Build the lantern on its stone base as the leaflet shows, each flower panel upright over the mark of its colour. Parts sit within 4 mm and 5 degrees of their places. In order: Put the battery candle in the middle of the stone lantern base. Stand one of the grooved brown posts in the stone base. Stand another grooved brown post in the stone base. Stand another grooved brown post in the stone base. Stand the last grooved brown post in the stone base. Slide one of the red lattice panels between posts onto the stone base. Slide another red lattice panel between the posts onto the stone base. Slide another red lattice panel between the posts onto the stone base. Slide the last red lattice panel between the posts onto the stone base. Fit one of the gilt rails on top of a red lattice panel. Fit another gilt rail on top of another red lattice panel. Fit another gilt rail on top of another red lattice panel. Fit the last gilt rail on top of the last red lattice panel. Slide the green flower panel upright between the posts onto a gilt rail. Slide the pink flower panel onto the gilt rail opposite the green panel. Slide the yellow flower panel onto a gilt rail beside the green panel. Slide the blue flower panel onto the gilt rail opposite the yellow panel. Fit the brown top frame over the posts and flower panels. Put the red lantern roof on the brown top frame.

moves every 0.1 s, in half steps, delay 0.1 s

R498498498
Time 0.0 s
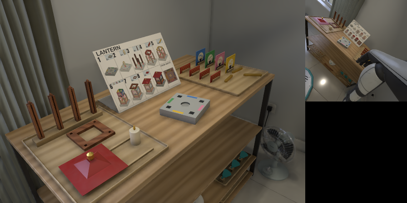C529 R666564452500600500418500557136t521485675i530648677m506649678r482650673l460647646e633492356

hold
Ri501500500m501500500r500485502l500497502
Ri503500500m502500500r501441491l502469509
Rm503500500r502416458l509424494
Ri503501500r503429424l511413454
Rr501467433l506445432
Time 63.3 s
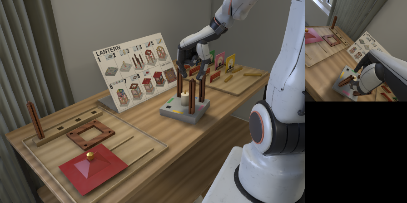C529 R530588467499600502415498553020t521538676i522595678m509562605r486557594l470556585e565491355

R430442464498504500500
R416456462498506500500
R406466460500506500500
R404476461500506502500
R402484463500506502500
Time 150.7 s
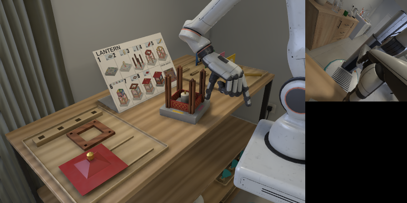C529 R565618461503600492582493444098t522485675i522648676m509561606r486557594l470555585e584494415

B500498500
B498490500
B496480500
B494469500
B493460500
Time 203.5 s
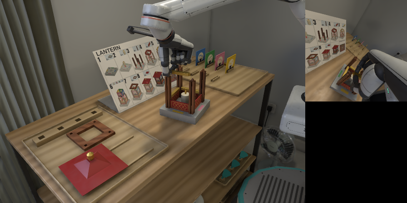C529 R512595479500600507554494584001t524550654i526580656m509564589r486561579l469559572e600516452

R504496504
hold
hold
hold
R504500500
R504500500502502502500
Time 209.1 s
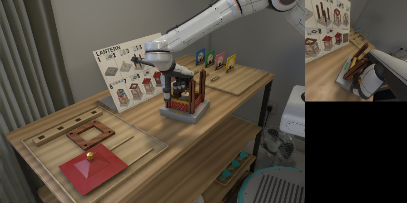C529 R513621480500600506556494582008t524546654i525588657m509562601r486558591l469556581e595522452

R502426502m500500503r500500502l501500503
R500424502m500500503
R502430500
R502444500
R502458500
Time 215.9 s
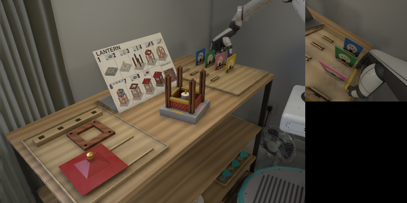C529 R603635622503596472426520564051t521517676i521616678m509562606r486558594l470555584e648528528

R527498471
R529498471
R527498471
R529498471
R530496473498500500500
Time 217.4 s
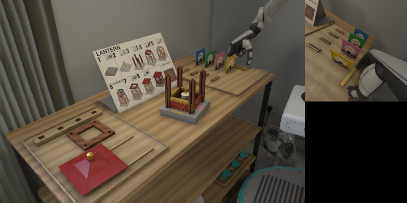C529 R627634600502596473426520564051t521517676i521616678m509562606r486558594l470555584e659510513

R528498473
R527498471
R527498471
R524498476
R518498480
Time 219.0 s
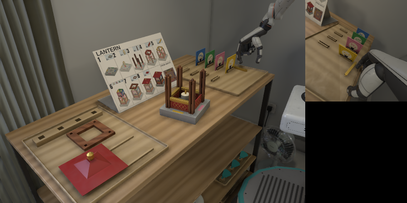C529 R635629592502596472426520564051t521517676i521616678m509562606r486558594l470555584e662505506

R500488498500502500500
R496476500
R490460501500506500500
R484450501500512500500
R474440504502518500500
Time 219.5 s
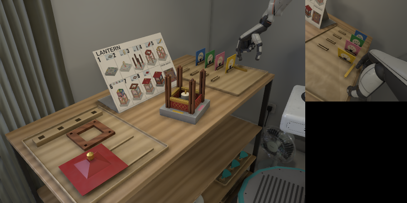C529 R633621593501596472429520568051t521517676i521616678m509562606r486558594l470555584e661502502

R466438505500524500500
R464448505500526500500
R465468507500526500500
R468492505500522500500
R474514504502518500500
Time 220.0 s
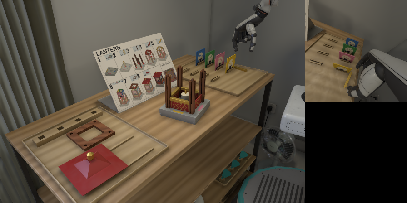C529 R625610595495596473445520581051t521517676i521616678m509562606r486558594l470555584e659499495

R482538502502514500500
R486554501500510500500
R492560501500506500500
R496554498502504500500
R500542496
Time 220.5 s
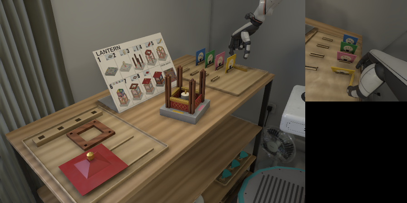C529 R620624596493596473454521586051t521517676i521616678m509562606r486558594l470555584e656502500

R500528498
R502512498
R502504498
hold
R500498498
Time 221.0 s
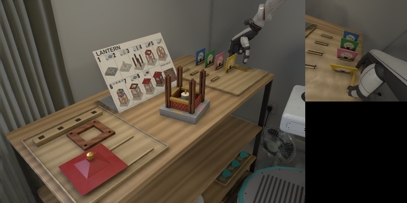C529 R620628596492596474454520587051t521517676i521616678m509562606r486558594l470555584e656503501

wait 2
R502510498500500502500
R504524498500500504500
R504528498
R504522496
R509510489
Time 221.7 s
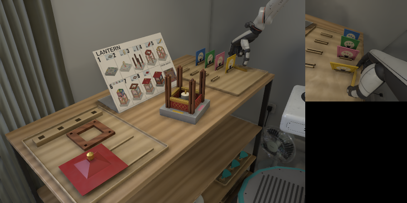C529 R621633595491596474454519586051t521517676i521616678m509562606r486558594l470555584e656504504

R518502482
R524498478
R528498473
R528500473
R528498475
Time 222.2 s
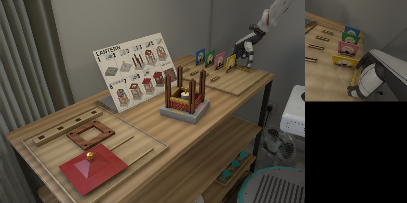C529 R625634591491596474454519587051t521517676i521616678m509562606r486558594l470555584e658502501

R528500473
R528498473
R528498473
R525500472
R515500468
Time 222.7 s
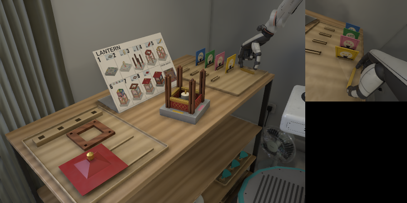C529 R633634583490596474454519587051t521517676i521616678m509562606r486558594l470555584e661499495

R503500466
R489498467
R483498467
R483498473
R488500477
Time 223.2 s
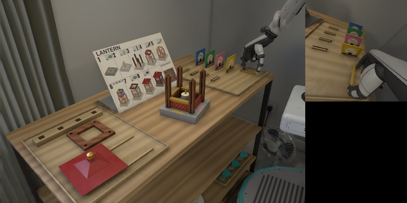C529 R632634575491596474454519587051t521517676i521616678m509562606r486558594l470555584e661497489

R493496489
R498492498
R502486504
R504482504
R502478502
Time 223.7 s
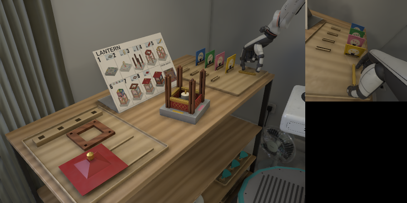C529 R631632574491596474454519587051t521517676i521616678m509562606r486558594l470555584e661496487

R500478500
R500484500
hold
hold
hold
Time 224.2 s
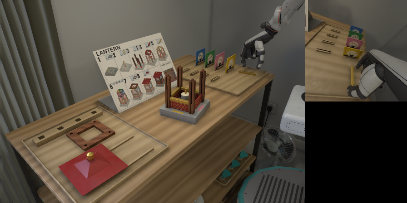C529 R632629574491596474454519587051t521517676i521616678m509562606r486558594l470555584e661495485

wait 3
R500500500
hold
R500500500
hold
hold
R500498498502504500500t500504498i500494495
R498500500502508500500t501509491i501489485
R496500500504512498500t501512482i502487480
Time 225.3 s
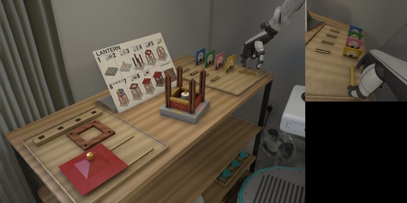C529 R631629574490596475457518588042t522522674i521609672m509562606r486558594l470555584e661495485

R496500500506518497500i502489485
R494500501508526497500t500502492i502490493
R494500501508528497500t501505494i502490498
R492502501508528495500t502511496i501494500
R494502503508528495500i500495500
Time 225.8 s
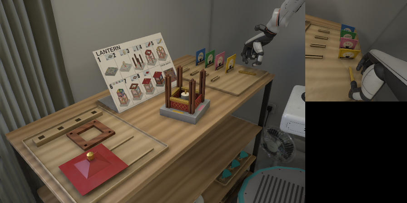C529 R630629575488598483478514597021t523534656i525592656m509562606r486558594l470555584e659493479

R494502501506524495500t501508499
R494500501506518495500t500503500
R494498501504514498500
R496500500504512498500t500501500
R498502502504512498500t500500499i500497499m500500499
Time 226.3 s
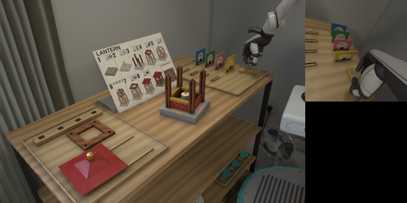C529 R628630576488599489495511599013t524542655i524591657m509562605r486558594l470555584e658493477

R496502500502514498500t500501500i500499500m500499500
R496502498502514498500m500500501
R496500500504514498500t500501500m500500501
R496500500504514496500
R496500500502514496500
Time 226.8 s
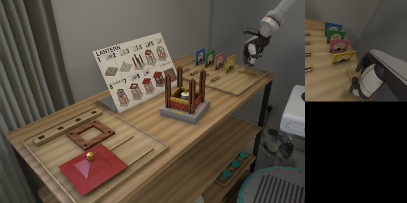C529 R627630577489599494509507599011t524543655i525590657m509561605r486558594l470555584e657493476

R494502503502518496500
R492504503504524496500
R490504505505530493500
R490504505507534491500
R488506505507534489500
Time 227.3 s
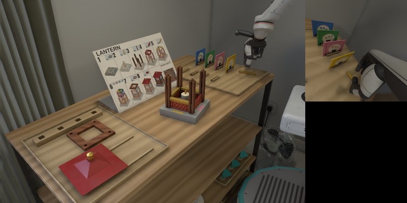C529 R626631578492600499529504595011t524544655i525590657m509561605r486558594l470555584e654493478

R488508505505534489500
R490510505503530492500
R490512503501526494500
R492514503501520494500
R496516500502514496500
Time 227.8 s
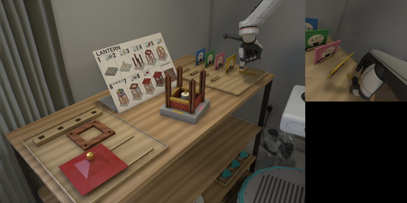C529 R623634580500600504555497583011t524544655i525590657m509561605r486558594l470555584e646496484

R498514500500510496500
hold
R500500500500500500500
hold
hold
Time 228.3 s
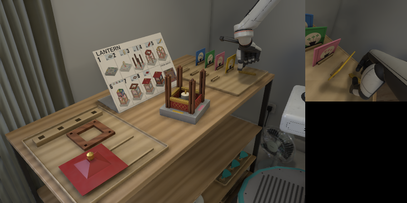C529 R623636580502600504560496580011t524544655i525590657m509561605r486558594l470555584e643498488

hold
R500500500
R502504500
R504508500
R504510498
R502510498
